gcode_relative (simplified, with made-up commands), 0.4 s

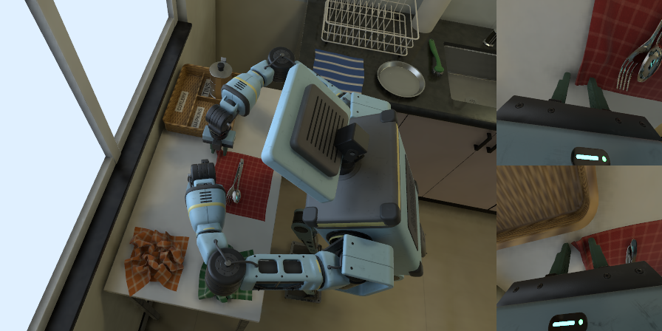R 530 -159 13, 0 0 -100, -100 1 0, 35. L 527 61 14, 0 0 -100, -100 1 0, 34. Base. Camera 369 554 1183, 3 -50 -87, -98 -19 7

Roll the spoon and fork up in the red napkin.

T1 G91 G1 X-1.0 Y0.4 Z-0.1 A0.0 B0.2 C0.0 S29.9
T2 G91 G1 X-1.2 Y-0.9 Z-1.8 A0.0 B0.0 C0.0 S26.7
